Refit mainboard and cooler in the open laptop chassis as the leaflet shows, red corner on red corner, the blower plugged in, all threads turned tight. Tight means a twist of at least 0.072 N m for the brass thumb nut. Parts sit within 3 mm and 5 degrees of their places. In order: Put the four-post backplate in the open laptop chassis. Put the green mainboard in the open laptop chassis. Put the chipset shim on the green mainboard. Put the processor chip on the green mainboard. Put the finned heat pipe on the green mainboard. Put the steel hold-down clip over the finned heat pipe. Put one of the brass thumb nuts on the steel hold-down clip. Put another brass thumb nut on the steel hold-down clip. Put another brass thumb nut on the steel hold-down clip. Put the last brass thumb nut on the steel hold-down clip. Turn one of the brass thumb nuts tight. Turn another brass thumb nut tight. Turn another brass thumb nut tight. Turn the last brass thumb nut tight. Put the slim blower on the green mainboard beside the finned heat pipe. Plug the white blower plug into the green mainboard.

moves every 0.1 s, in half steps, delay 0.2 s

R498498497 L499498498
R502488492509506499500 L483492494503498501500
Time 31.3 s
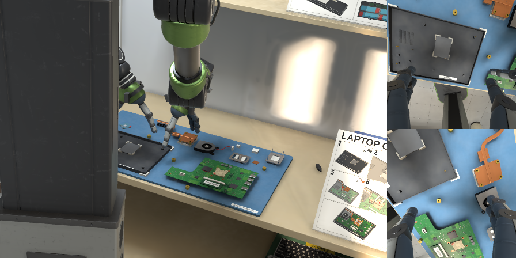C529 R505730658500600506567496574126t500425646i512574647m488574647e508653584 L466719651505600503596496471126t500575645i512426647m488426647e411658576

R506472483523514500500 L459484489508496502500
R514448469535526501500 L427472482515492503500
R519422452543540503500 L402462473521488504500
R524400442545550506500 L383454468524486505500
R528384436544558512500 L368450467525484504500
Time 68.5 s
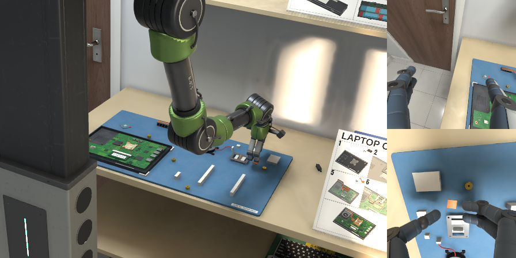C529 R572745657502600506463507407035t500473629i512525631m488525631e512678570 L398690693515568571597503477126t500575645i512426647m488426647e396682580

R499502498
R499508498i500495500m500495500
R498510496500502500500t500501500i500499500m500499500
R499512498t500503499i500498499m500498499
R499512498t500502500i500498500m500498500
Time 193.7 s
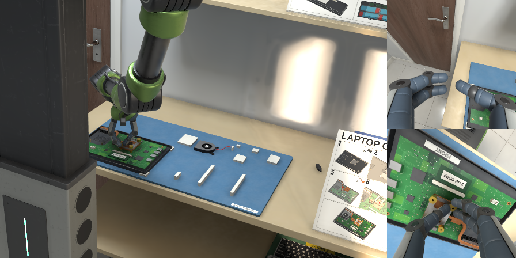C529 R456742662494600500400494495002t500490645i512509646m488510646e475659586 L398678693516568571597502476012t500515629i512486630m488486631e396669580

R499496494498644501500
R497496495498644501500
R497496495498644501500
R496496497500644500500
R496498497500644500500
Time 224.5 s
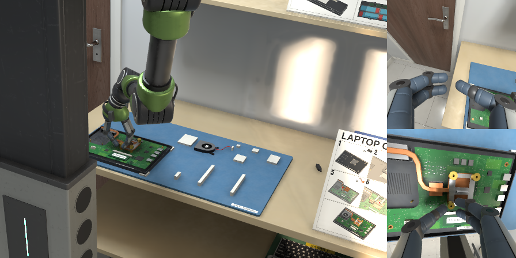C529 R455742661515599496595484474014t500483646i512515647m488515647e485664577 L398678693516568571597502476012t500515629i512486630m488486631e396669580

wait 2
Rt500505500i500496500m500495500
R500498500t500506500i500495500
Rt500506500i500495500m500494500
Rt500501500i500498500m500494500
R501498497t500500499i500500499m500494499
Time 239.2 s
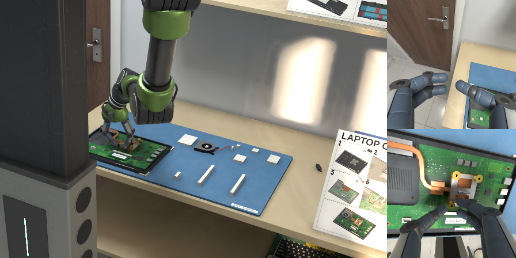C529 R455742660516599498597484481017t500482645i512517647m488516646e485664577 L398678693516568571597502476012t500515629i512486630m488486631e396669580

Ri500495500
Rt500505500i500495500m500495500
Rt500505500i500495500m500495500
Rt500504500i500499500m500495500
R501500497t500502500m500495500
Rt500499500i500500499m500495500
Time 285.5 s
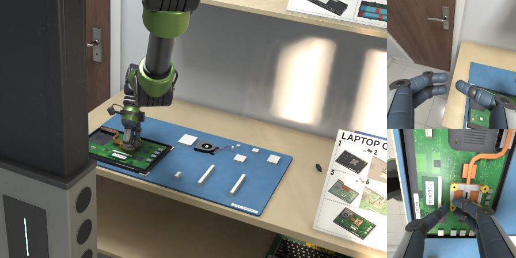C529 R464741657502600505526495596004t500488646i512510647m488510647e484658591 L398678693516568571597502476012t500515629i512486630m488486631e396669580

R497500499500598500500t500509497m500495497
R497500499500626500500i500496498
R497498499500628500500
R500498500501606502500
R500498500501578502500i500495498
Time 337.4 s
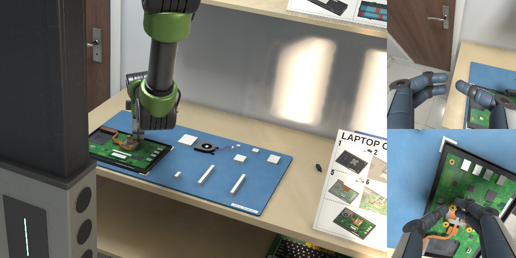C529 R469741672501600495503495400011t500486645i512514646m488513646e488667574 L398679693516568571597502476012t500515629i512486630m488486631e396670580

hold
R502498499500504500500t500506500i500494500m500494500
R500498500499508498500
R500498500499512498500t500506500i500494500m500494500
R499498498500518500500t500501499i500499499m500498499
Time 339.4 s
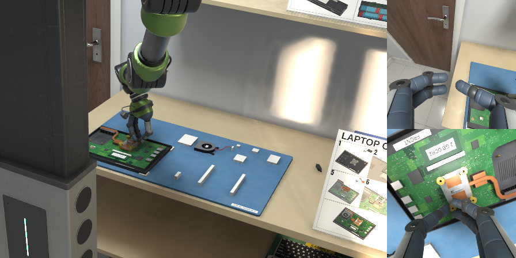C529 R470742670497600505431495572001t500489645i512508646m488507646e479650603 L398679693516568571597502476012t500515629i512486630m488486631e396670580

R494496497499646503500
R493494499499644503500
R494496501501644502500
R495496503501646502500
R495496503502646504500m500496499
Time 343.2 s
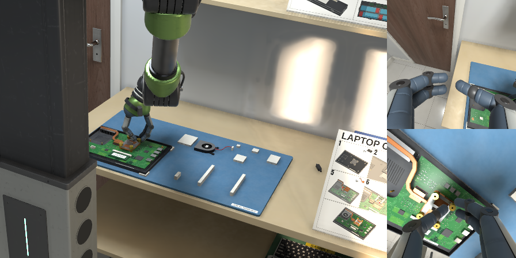C529 R469741671505600503590494543011t500485645i512514647m488514646e490658593 L398679693516568571597502476012t500515629i512486630m488486631e396670580

R502496495498354501500
R502496495498354501500
R503498496497354499500
R503498496499354498500
R503498496499354498500
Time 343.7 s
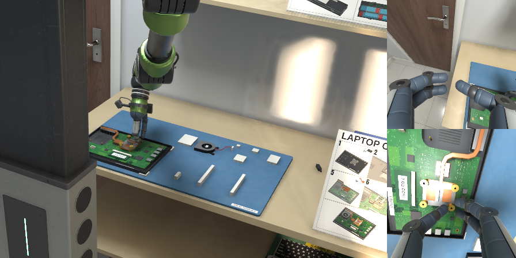C529 R469741671500600506506494600011t500485645i512514647m488514646e484648607 L398679693516568571597502476012t500515629i512486630m488486631e396670580

R505496497500354500500
R504498498499354498500
R504498498499354498500
R504498498499354498500
R502498499500354500500
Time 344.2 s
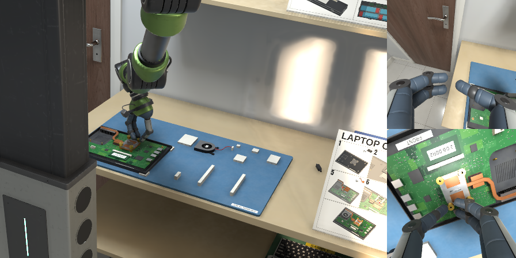C529 R470740671495600503416494553012t500485645i512514647m488514646e479651603 L398679693516568571597502476012t500515629i512486630m488486631e396670580

R502498499500354500500
R502498499502354499500
R501500497502354499500
R501500497502354499500
R499502498502358499500
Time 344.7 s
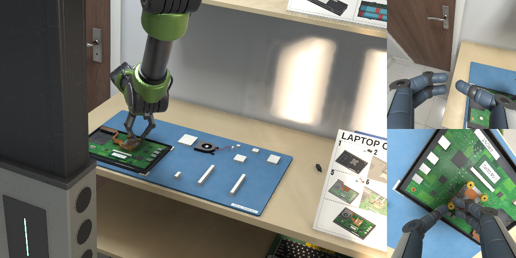C529 R469740671495600496413494452011t500485645i512514647m488514646e481661587 L398679693516568571597502476012t500515629i512486630m488486631e396670580

R500502500503366501500
R501502502503378501500
R501502502503416501500
hold
hold
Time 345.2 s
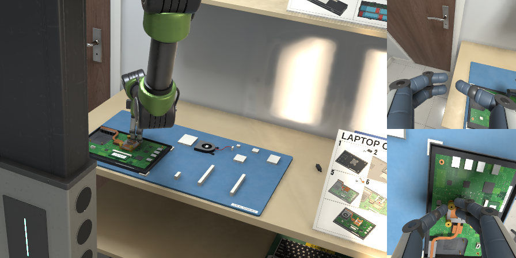C529 R469741671500600494491494401011t500485645i512514647m488514646e486666575 L398679693516568571597502476012t500515629i512486630m488486631e396670580

hold
R503498496500498500500
hold
hold
hold
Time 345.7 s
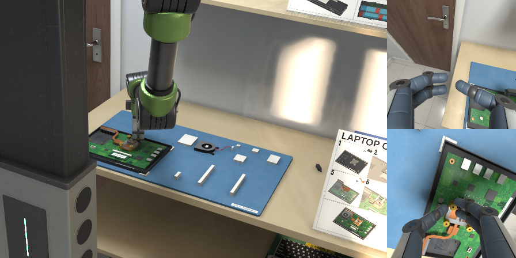C529 R469741672501600495503495400011t500485645i512514647m488514646e487666575 L398679693516568571597502476012t500515629i512486630m488486631e396670580

R501500497501504502500t500505500i500495500m500496500
R499502498501510502500
R501502497501512502500t500505500i500495500m500496500
R501500497500518500500t500501500i500500499m500496500
R503500496500548500500m500496501
R503500496499584498500t500499499m500495500
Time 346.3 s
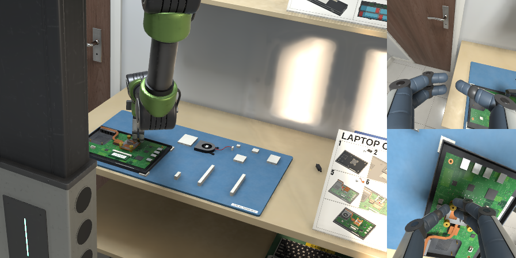C529 R469741672500600495499495400005t500489646i512511647m488511646e487666574 L398679693516568571597502476012t500515629i512486630m488486631e396670580

R503500496499616498500t500503499i500499500m500499499
R503498496499632498500t500506498i500497500m500498498
R504498495502642499500t500508497i500496499m500498498
R504498495502644499500
R502498495502646499500t500508497i500496498m500498499
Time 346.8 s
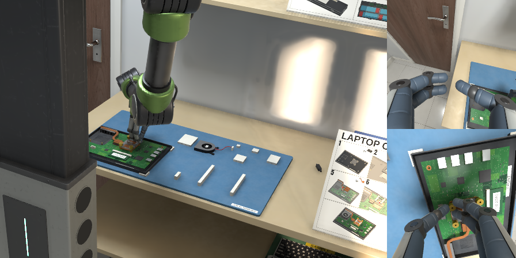C529 R470742671497600494444493418004t500488646i512511646m488507646e484665579 L398679693516568571597502476012t500515629i512486630m488486631e396670580

R501496493499644498500
R499496494499644498500
R498496492499644498500
R496496493497644499500t500506498m500498499
R496496493498644501500
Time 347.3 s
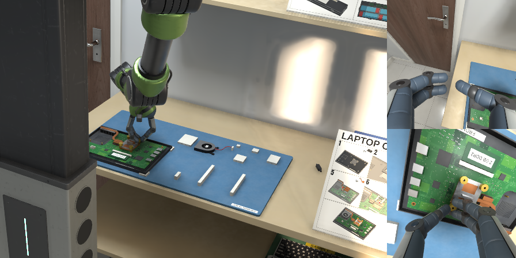C529 R470742671494600501401494508001t500490645i512510646m488507645e479657593 L398679693516568571597502476012t500515629i512486630m488486631e396670580

R495496494498644501500
R495496496499646503500
R494496497499646503500
R495496498501646502500
R493496499501644502500
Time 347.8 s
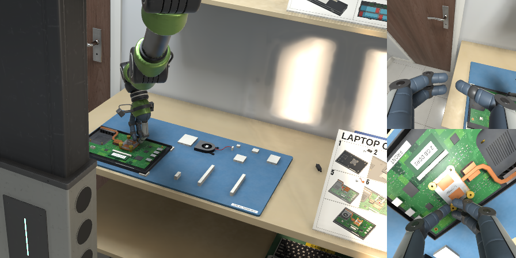C529 R470742670498600505457495590001t500490645i512510646m488506645e480647607 L398679693516568571597502476012t500515629i512486630m488486631e396670580

R494496501501644502500
R495496503499644503500
R495498503501646502500
R497498504501646502500
R497498504501646502500
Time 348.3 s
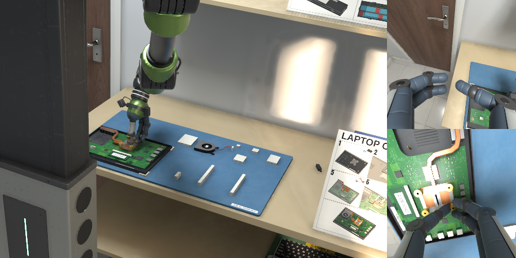C529 R469742670504600504557494582001t500490645i512510646m488507645e487652603 L398679693516568571597502476012t500515629i512486630m488486631e396670580

R500496504501644502500
R502496504503644501500
R502498504503644501500
R504498503503644501500
R504498503503638501500
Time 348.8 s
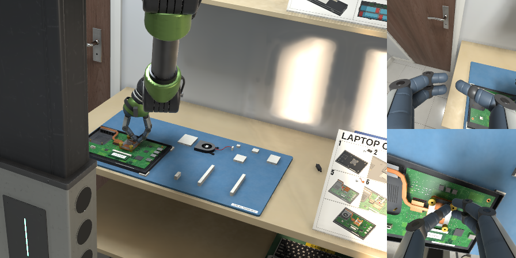C529 R469742671506600498599494490001t500490645i512510646m488507645e490661587 L398679693516568571597502476012t500515629i512486630m488486631e396670580

R503498501503630501500
R503498501503610501500
R502498499503572501500
Rt500505498m500499500
Ri500496499
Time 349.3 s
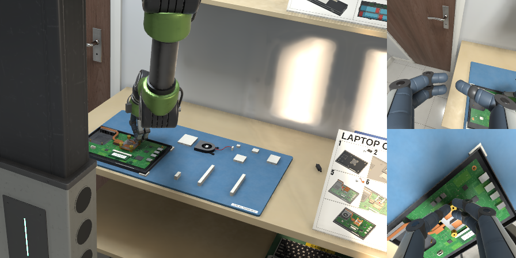C529 R469742672502600495547494412001t500490645i512510646m488507645e489666576 L397679693516568571597502476012t500515629i512486630m488486631e396670580

hold
Rm500497499
R501498497
hold
Rt500503499i500497499m500498500
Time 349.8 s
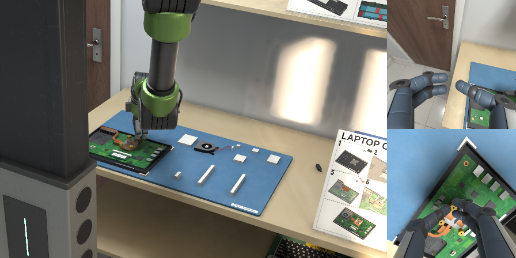C529 R469742672501600495533495406001t500491645i512510646m488507646e489666575 L398679693516568571597502476012t500515629i512486630m488486631e396670580

Rt500501500i500499500m500499500
R502498495t500499500i500501500m500502500
Rt500497500i500503500m500503500
Rt500497500i500503500m500504500
Ri500503500
R501498497
Rt500499500i500499500m500502500
R499498498500486500500i500499500
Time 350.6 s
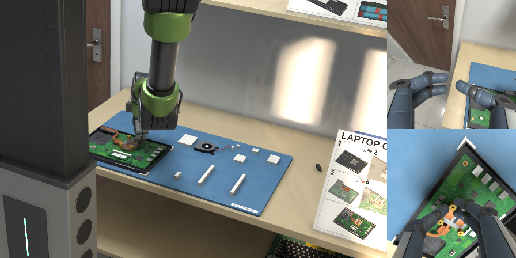C529 R469741671501600495533495406008t500487646i512514647m488511646e489667574 L398679693516568571597502476012t500515629i512486630m488486631e396670580

R499496498500448500500t500499500m500502500
R500496496500412500500
R500494496500382500500
R498494496501366502500
R497494499501356502500
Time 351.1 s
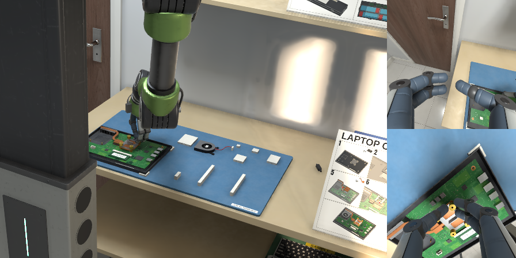C529 R469741671504600495561494421010t500486646i512513646m488513646e489666576 L398679693516568571597502476012t500515629i512486630m488486631e396670580

R499496498501354502500
R499496498501354502500
R500496496499354503500
R500496496499354503500
R500496496498354501500
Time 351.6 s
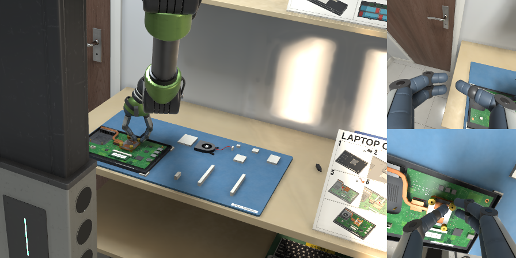C529 R469741671506600501599494512011t500486646i512513646m488513646e490661588 L398679693516568571597502476012t500515629i512486630m488486631e396670580

R502498495498354501500
R502498495498354501500
R502496495498354501500
R502496495500354500500
R502496495500354500500
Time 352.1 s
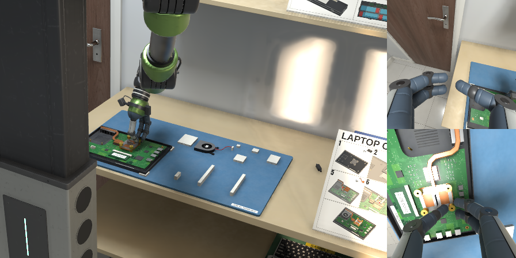C529 R469741671502600506537494593011t500486646i512513646m488513646e486651604 L398679693516568571597502476012t500515629i512486630m488486631e396670580

R503498496499354498500
R503498496499354498500
R504498498499354498500
R504498498499354498500
R504498498501354497500t500500499
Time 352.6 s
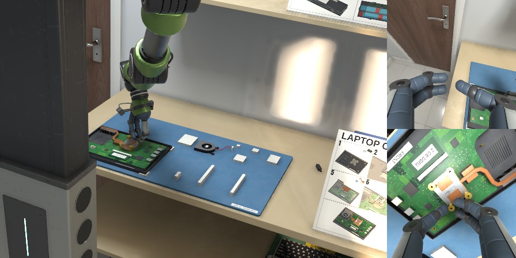C529 R470741671496600504437494577011t500485646i512513646m488513646e480648606 L398679693516568571597502476012t500515629i512486630m488486631e396670580

R502498499502354499500
R502498499502354499500
R502498499502354499500
R502498499502354499500t500501500
R502500499502354499500
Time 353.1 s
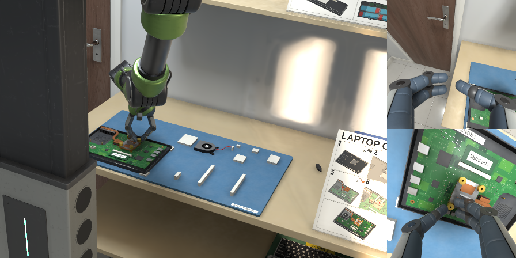C529 R470741671494600499402494482011t500485645i512513646m488513646e480658591 L398679693516568571597502476012t500515629i512486630m488486631e396670580

R500500500502354499500
R500502500502360499500
R500502500503368501500
R501502502504396500500
R503500501504438500500
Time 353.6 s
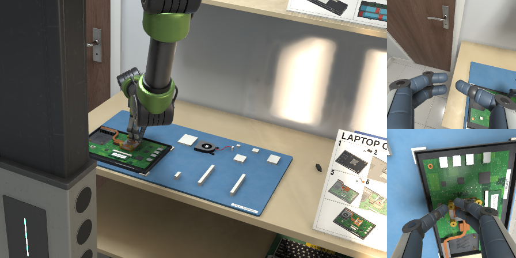C529 R469741671498600494467493406011t500486645i512513646m488513646e485665577 L398679693516568571597502476012t500515629i512486630m488486631e396670580

R502500499
hold
hold
hold
R502500499498502501500t500503500i500496500m500496500
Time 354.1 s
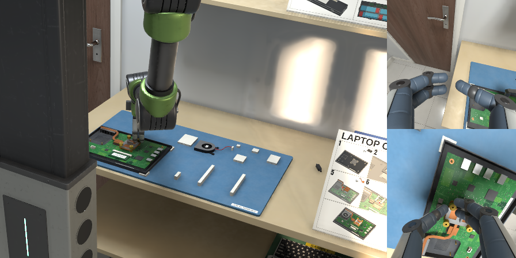C529 R469741672500600495503495400010t500486645i512513646m488513646e488667574 L398679693516568571597502476012t500515629i512486630m488486631e396670580

R502500499498506501500t500504500i500495500
R502500499498510501500t500504500m500496500
R501498497500518500500t500504500i500500499m500495500
R503498496500548500500t500499500i500501499m500495500
R503500496500584500500t500501500i500498500m500499500
R504500495499616498500t500504498i500495499m500499499
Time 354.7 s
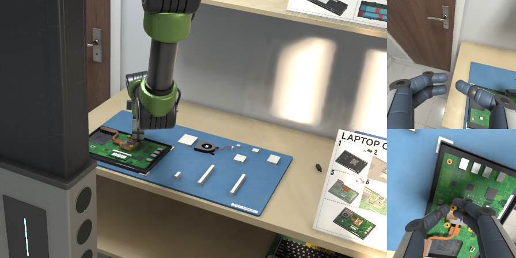C529 R470741672499600494495494400004t500489646i512511647m488509647e487666575 L398679693516568571597502476012t500515629i512486630m488486631e396670580

R503498496501632497500t500506498
R504498495501642497500
R503498496501644497500t500506498m500498499
R502498495501646497500i500497499m500497499
R502496495501644497500t500506497i500496498
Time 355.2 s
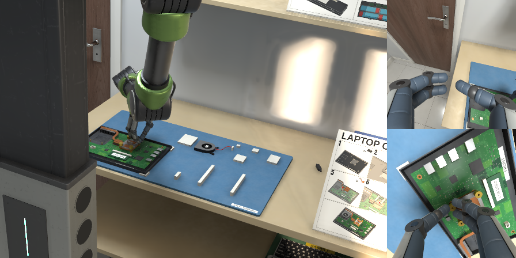C529 R470742671495600496421494439003t500489645i512509646m488509646e483664581 L398679693516569571597502476012t500515629i512486630m488486631e396670580

R501496493499644498500t500507497
R499496494499644498500
R498496492497644499500
R497496495499644498500t500506498
R497496495500644500500
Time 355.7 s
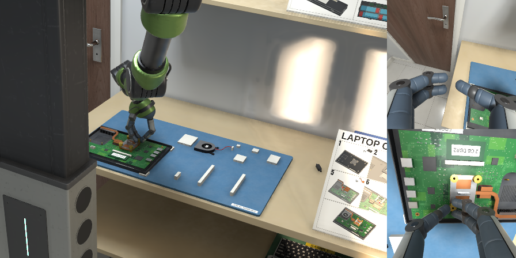C529 R470742671495600502408494538002t500490645i512509646m488508646e479655597 L398679693516568571597502476012t500515629i512486630m488486631e396670580

R495496496500644500500
R495496496500646500500
R495496498498646501500
R496496500499644503500
R496496500501644502500
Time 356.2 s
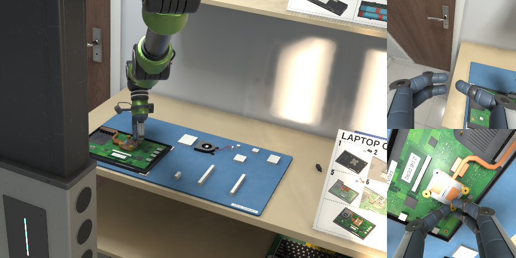C529 R470742670500600505488495599002t500490645i512509646m488508646e481646608 L398679693516568571597502476012t500515629i512486630m488486631e396670580

R496496500501644502500
R496496502500644500500
R497498504500644500500
R499498503500644500500
R499498503503646501500
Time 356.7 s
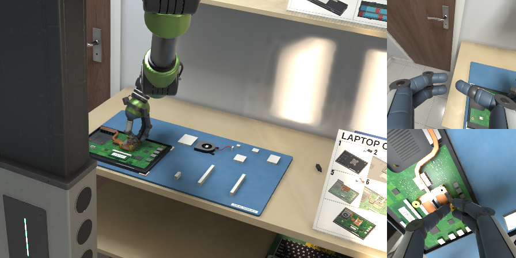C529 R469742670505600502580495560002t500490645i512509646m488508646e488653600 L398679693516568571597502476012t500515629i512486630m488486631e396670580

R502498504503646501500
R502498504503644501500
R504498503502644499500
R504498503502638499500
R503496501502632499500
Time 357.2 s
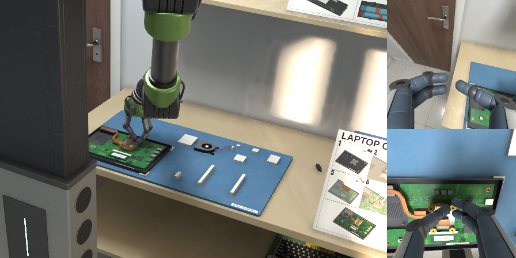C529 R469742671505600497591494460002t500490645i512509646m488508646e490663584 L397679693516568571597502476012t500515629i512486630m488486631e396670580

R503496501503610501500
R502496499503570501500
R502498499503534501500t500505498i500497499
R501498497t500504498m500498499
hold
